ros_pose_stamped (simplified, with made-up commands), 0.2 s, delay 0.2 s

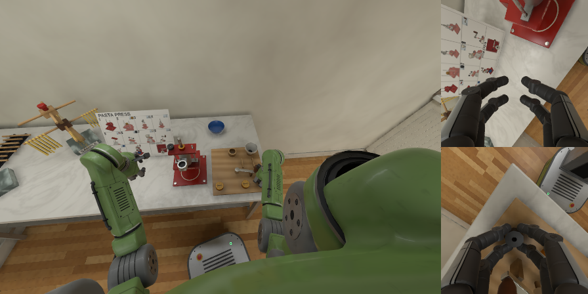R 348 -362 30, 0 0 -100, -42 91 0, 9, tips 19 -12 146, 18 12 146, -18 10 146, -18 -10 146. L 522 213 261, 45 2 -89, -89 -10 -45, 21, tips 18 19 147, 18 -18 146, -18 -18 146, -18 18 146. Base. Camera 101 -25 837, 56 -20 -81, -34 -94 0
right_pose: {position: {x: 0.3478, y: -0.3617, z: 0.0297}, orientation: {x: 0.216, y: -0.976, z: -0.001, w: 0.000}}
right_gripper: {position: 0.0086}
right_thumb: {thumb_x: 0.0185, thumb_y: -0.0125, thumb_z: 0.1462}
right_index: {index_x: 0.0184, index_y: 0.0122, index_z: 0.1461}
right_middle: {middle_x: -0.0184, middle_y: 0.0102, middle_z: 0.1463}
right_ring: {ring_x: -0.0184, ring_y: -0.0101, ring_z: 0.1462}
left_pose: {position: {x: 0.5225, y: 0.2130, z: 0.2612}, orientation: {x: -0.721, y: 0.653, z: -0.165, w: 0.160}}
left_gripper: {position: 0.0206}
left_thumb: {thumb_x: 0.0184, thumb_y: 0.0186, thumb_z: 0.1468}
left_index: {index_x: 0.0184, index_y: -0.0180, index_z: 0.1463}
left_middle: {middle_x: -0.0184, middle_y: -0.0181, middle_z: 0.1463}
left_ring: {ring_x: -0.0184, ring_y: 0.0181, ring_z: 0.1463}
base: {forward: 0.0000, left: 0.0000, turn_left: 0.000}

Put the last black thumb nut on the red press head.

right_pose: {position: {x: 0.3478, y: -0.3617, z: 0.0400}, orientation: {x: 0.216, y: -0.976, z: -0.001, w: 0.000}}
right_gripper: {position: 0.0000}
right_thumb: {thumb_x: 0.0184, thumb_y: -0.0040, thumb_z: 0.1426}
right_index: {index_x: 0.0184, index_y: 0.0009, index_z: 0.1410}
right_middle: {middle_x: -0.0184, middle_y: -0.0025, middle_z: 0.1411}
right_ring: {ring_x: -0.0184, ring_y: 0.0014, ring_z: 0.1409}
left_pose: {position: {x: 0.5227, y: 0.2130, z: 0.2611}, orientation: {x: -0.721, y: 0.653, z: -0.165, w: 0.160}}
left_gripper: {position: 0.0210}
left_thumb: {thumb_x: 0.0184, thumb_y: 0.0180, thumb_z: 0.1468}
left_index: {index_x: 0.0184, index_y: -0.0184, index_z: 0.1464}
left_middle: {middle_x: -0.0184, middle_y: -0.0185, middle_z: 0.1464}
left_ring: {ring_x: -0.0184, ring_y: 0.0184, ring_z: 0.1464}
base: {forward: 0.0001, left: -0.0001, turn_left: 0.000}
